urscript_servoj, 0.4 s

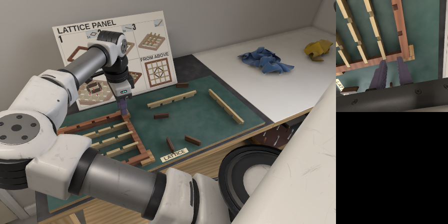R joints -42 108 89 103 72 86 -132, 722 -100 79, 0 0 -100, 94 -34 0, 22. Torso joints 582. Camera 233 204 567, 51 -55 -67, -72 -69 2
servoj([-0.7248, 1.8863, 1.5605, 1.8044, 1.2621, 1.5056, -2.2963])
rq_move(203)
set_torso([0.582])

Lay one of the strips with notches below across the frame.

servoj([-0.4854, 1.8815, 1.5987, 1.7460, 1.2703, 1.4890, -2.4606])
set_torso([0.583])
